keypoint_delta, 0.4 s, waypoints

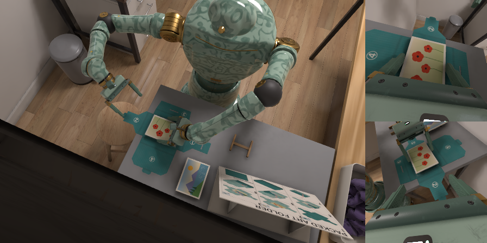R -215 972 436, 61 65 -45, -60 0 -80, 110. L -65 1043 341, -71 64 28, 38 0 93, 104. Base. Camera 1075, 1 94 34, 100 -1 0

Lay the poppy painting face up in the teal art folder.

R500501501500499499500498499 L500514502498500496502500504 B500500500
